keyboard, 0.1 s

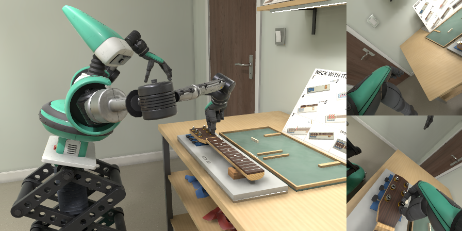R 131 366 1179, 0 100 -1, -16 1 99, 1, tips 14 35 124, 16 59 125, 6 44 67, -9 40 59, -21 40 54. L -83 208 1537, 0 100 0, -97 0 -26, 96, tips 15 12 123, 21 -106 124, 4 -106 125, -13 -107 122, -28 -104 102. Base. Camera 432, -1 25 97, 100 5 0

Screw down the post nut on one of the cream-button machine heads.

R> e10 x1 middle 0 0 -1 ring 0 1 0 little 0 1 -1
